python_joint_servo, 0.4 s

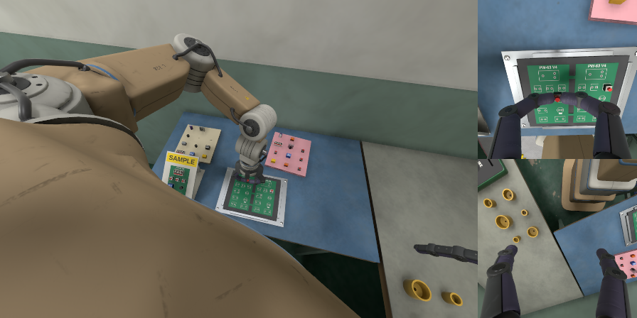R joints 129 42 -124 128 -68 18 81, 315 -291 277, 0 0 -100, 0 100 0, 126, tips 0 -74 146, 0 74 147. L joints 76 24 -111 108 -67 -21 -70, 289 186 48, 0 0 -100, 46 -89 0, 6, tips 0 12 129, 0 -11 130. Torso joints 597. Base. Head 40 59. Camera 69 42 651, 39 33 -86, 64 -77 0
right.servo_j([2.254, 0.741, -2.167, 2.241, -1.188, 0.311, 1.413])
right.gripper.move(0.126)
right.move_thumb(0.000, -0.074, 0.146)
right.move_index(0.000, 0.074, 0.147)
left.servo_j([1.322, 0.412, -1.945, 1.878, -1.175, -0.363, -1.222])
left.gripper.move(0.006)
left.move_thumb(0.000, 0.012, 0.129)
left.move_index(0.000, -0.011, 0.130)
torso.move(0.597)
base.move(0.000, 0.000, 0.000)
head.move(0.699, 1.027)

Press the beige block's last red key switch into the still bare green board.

right.servo_j([2.254, 0.742, -2.167, 2.241, -1.188, 0.311, 1.412])
left.servo_j([1.266, 0.366, -1.961, 1.797, -1.129, -0.393, -1.260])
left.gripper.move(0.000)
left.move_thumb(0.000, -0.004, 0.118)
left.move_index(0.000, 0.014, 0.112)
head.move(0.697, 1.025)
